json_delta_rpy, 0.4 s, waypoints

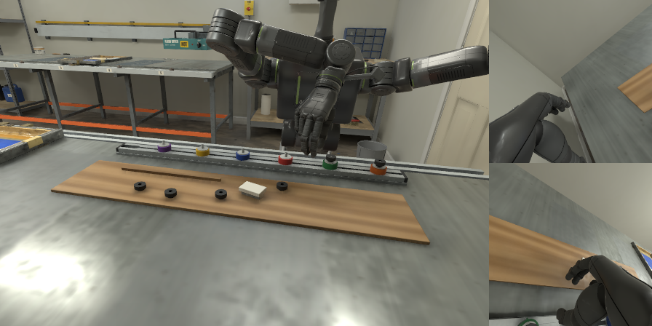R 524 -4 87, 0 0 -100, 91 -42 0, 49, tips 14 15 125, 24 79 126, 6 79 126, -10 41 64, -22 40 59. L 505 382 332, 0 0 -100, -100 0 0, 96, tips 15 12 123, 21 -106 124, 4 -106 125, -13 -107 122, -28 -104 102. Base. Camera 1186 -51 337, -89 -17 -42, -20 98 2

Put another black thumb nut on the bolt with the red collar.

{"right": {"position": {"x": 71.9, "y": -70.5, "z": -10.9}, "rotation": {"roll": -0.1, "pitch": 0.1, "yaw": 23.8}, "thumb": {"thumb_x": 0.1, "thumb_y": 0.1, "thumb_z": 0.1}, "index": {"index_x": 0.0, "index_y": 0.0, "index_z": 0.1}, "middle": {"middle_x": 0.0, "middle_y": -0.1, "middle_z": 0.0}, "ring": {"ring_x": 0.0, "ring_y": -0.1, "ring_z": 1.3}, "little": {"little_x": 1.0, "little_y": -1.0, "little_z": 1.2}}, "left": {"position": {"x": -0.8, "y": 0.6, "z": 0.5}}, "base": {"forward": 0.1, "left": 0.0, "turn_left": 0.0}}
